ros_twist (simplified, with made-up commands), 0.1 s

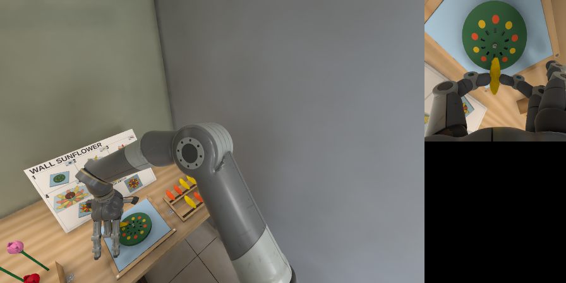R 438 477 66, -3 8 -100, -100 0 3, 15, tips 0 -21 157, 30 109 169, 0 18 160, -30 110 168. Base. Camera 26 147 751, 80 -10 -60, -13 -99 0

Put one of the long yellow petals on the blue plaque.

twist: {linear: {x: 0.000, y: 0.015, z: -0.037}, angular: {x: 0.01, y: -0.02, z: 0.07}}
gripper: {position: 0.000}
thumb: {thumb_x: 0.000, thumb_y: 0.010, thumb_z: -0.010}
index: {index_x: 0.000, index_y: -0.046, index_z: 0.023}
middle: {middle_x: 0.000, middle_y: -0.018, middle_z: -0.009}
ring: {ring_x: 0.000, ring_y: -0.050, ring_z: 0.031}
cmd_vel: {linear: {x: 0.000, y: 0.000}, angular: {z: 0.00}}
